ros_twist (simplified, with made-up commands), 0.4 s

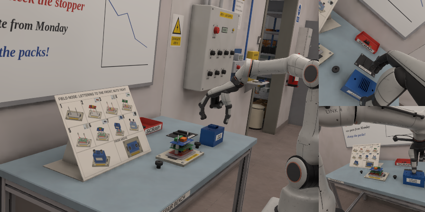R 530 -244 126, -1 -1 -100, 100 0 -1, 93, tips 21 9 177, 34 123 178, 9 124 178, -14 57 94, -31 55 84. Base. Camera -67 1358 513, 48 -85 -21, -85 -51 10

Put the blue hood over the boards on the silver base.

twist: {linear: {x: 0.001, y: 0.000, z: -0.013}, angular: {x: 0.01, y: 0.00, z: 0.00}}
gripper: {position: 0.093}
thumb: {thumb_x: 0.000, thumb_y: 0.000, thumb_z: 0.000}
index: {index_x: 0.000, index_y: 0.000, index_z: 0.000}
middle: {middle_x: 0.000, middle_y: 0.000, middle_z: 0.000}
ring: {ring_x: 0.000, ring_y: 0.000, ring_z: 0.000}
little: {little_x: 0.000, little_y: 0.000, little_z: 0.000}
cmd_vel: {linear: {x: 0.000, y: 0.000}, angular: {z: 0.000}}
